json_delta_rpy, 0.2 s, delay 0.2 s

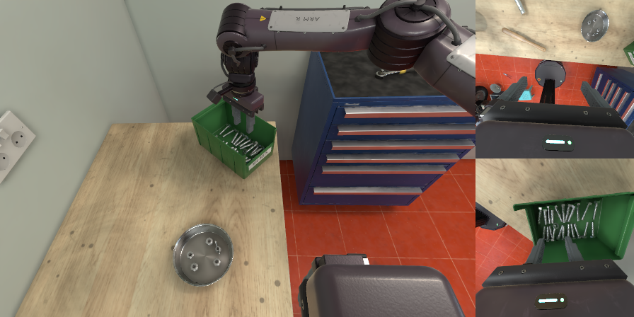R 513 -580 1048, 0 1 -100, 73 -69 0, 42. L 442 -37 1327, 0 0 -100, 0 -100 0, 110. Camera 489 -67 1543, 6 -61 -79, -100 -3 -5

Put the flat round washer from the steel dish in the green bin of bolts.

{"right": {"position": {"x": -0.4, "y": 0.6, "z": 4.1}, "rotation": {"roll": 0.2, "pitch": -0.2, "yaw": 0.0}, "grip": 0.75}, "left": {"position": {"x": 0.3, "y": 0.1, "z": -0.1}}}
